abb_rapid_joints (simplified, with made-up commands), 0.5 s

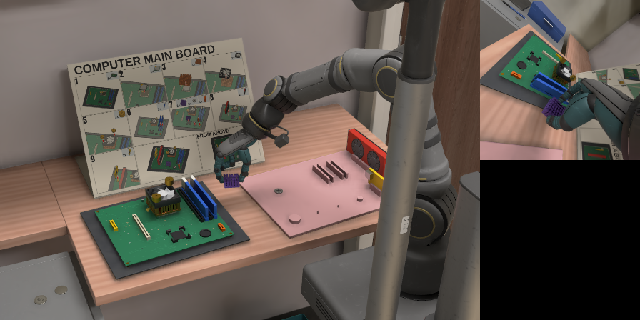R joints -39 9 -17 115 48 41 -82, 403 243 943, 0 -1 -100, 31 95 -1, 16, tips 13 20 104, 13 59 105, 6 38 53. Torso joints 502. Base. Camera -859 780 1831, 78 -34 -52, -40 -92 1
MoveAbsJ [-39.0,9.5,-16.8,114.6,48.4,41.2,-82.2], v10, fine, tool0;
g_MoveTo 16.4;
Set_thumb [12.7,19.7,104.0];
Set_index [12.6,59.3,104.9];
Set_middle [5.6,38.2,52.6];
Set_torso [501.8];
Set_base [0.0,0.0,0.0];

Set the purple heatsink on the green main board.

MoveAbsJ [-48.0,16.7,-7.2,102.9,45.1,43.6,-77.5], v300, fine, tool0;
g_MoveTo 1.2;
Set_thumb [13.8,34.2,100.2];
Set_index [14.7,43.6,100.8];
Set_middle [5.6,38.2,52.5];
Set_base [-0.1,0.0,0.0];
